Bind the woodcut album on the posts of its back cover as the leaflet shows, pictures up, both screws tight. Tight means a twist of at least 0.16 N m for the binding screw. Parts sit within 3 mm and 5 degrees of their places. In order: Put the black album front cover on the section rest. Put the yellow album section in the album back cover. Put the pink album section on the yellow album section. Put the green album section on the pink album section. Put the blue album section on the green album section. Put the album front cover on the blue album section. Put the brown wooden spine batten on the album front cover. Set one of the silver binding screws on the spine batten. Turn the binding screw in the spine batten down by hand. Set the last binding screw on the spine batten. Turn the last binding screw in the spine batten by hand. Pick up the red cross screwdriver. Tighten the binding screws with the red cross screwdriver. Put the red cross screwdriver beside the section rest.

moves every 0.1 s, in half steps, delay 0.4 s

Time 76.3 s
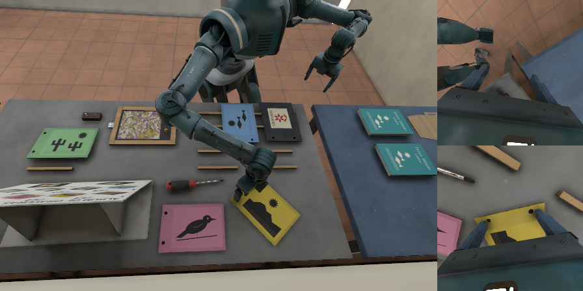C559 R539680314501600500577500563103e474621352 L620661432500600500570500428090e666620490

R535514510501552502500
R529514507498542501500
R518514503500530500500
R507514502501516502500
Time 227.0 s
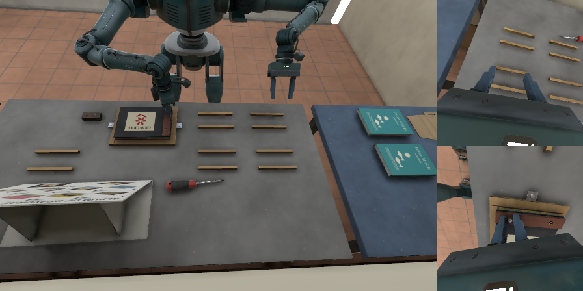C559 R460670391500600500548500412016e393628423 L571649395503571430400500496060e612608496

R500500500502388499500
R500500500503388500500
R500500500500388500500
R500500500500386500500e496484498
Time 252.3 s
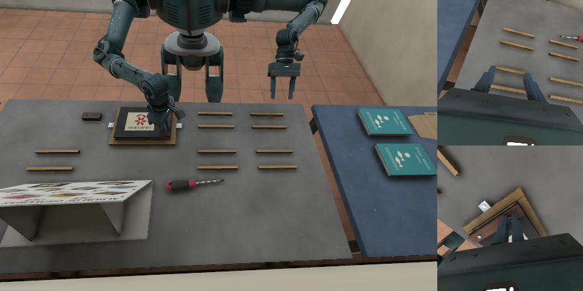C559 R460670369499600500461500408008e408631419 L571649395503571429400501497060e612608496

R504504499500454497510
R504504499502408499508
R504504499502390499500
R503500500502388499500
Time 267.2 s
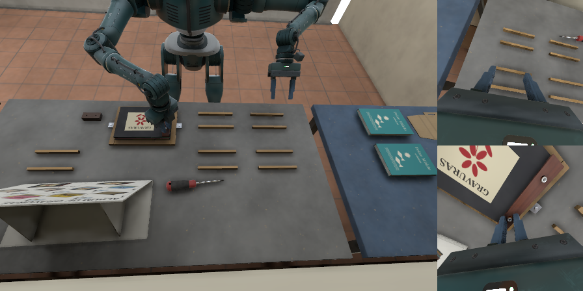C559 R461670369500600500552500585016e405622418 L571649395503571429400500497060e612608496

R500500500500388500500
R499498498500388500500
R500500500503388500500
R500500500503388500500
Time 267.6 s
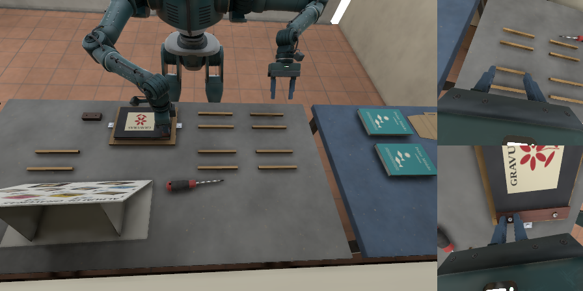C559 R461670369500600501472499596016e405621418 L571649395503571429400500497060e612608496

R500500500502388499500
R500498500500388500500e497492500
R500498500500388500500
R500498500502396499500
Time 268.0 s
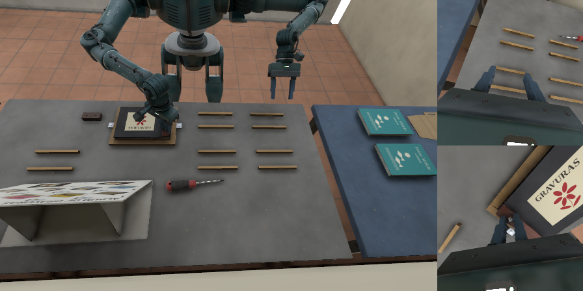C559 R460670369500600500410500544016e404619417 L571649395503571429400500497060e612608496

R500500500502434499500
R500500500500476500500
R500500500
hold
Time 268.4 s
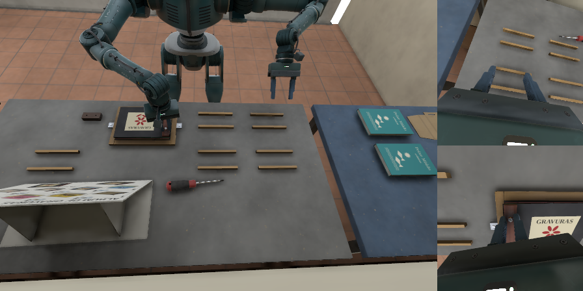C559 R461670369500600500407500463016e404617417 L571649395503571429400500497060e612608496

R500502500500502500484
hold
R500504500500510500500
R500502500500550500500e500498500
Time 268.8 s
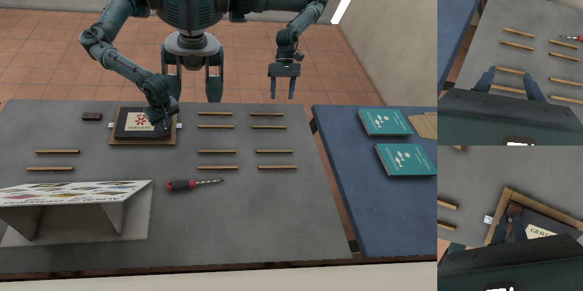C559 R461670369500600500422500438016e404617417 L571649395503571429400500497060e612608496

R500502500500594500500
R501502502498616501500
R501502502498620501500e498502501
R501502502499620498500
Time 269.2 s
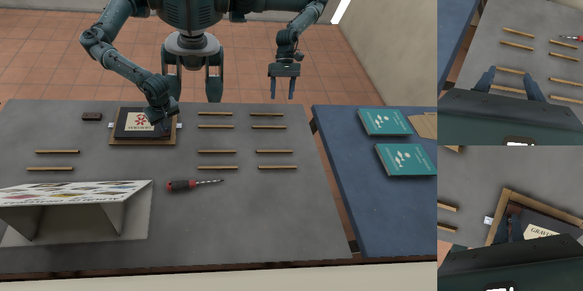C559 R460670369500600500417500444009e404617417 L571649395503571429400500497060e612608496

R501502502499620498500
R503502500500620500500
R503502500500620500500
R503502500497622500500
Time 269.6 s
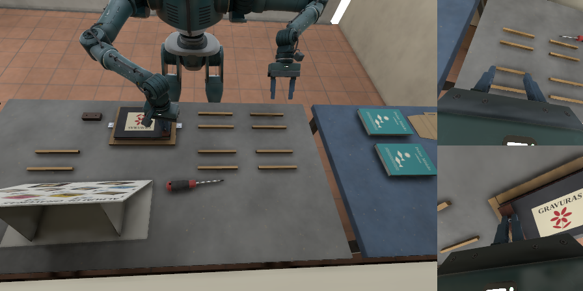C559 R460670369500600500403500525008e404618417 L571649395503571429400501497060e612608496

R503502500497622500500e500502500
R503502500499620498500
R503502500499620498500
R504502499499620498500
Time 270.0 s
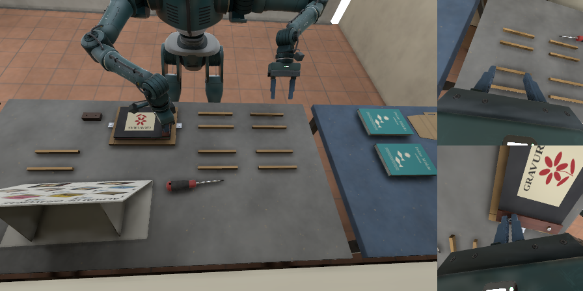C559 R460670369500600500459500591008e404620418 L571649395503571429400501497060e612609496

R504502499499620498500
R504502499497620500500
R503502497497620500500e501506502
R503502497499620498500
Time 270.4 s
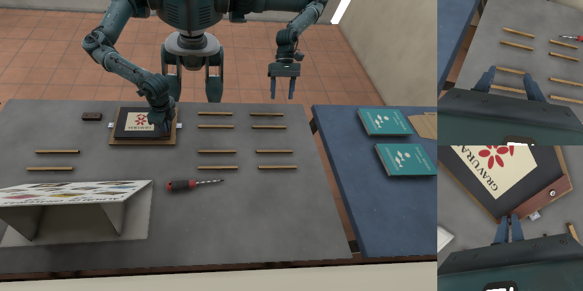C559 R460670369499600500546500589008e404621418 L571649395503571429400500497060e612608496

R503502497499620498500
R503502497497622500500
R503502497497622500500e503510503
R502502499497620500500
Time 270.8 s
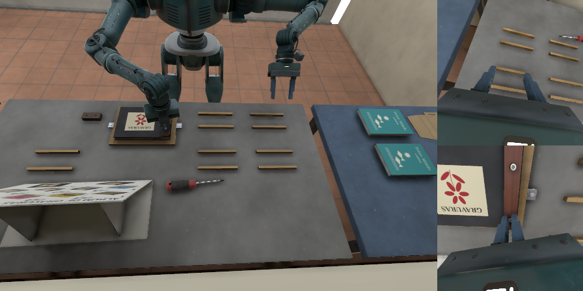C559 R460670369499600500595501531008e405623418 L571649395503571429400501497060e612608496

R502502499497620500500
R502502499497620500500
R502502499497620500500e503512503
R502502499497620500500
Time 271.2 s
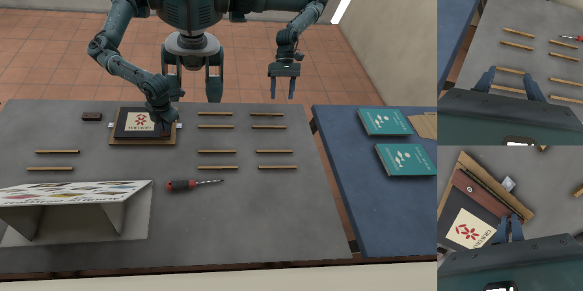C559 R460670369499600501577501436008e406626418 L571649395503571429400500497060e612608496

R502502499497612500500
R503502500499572498500
hold
hold
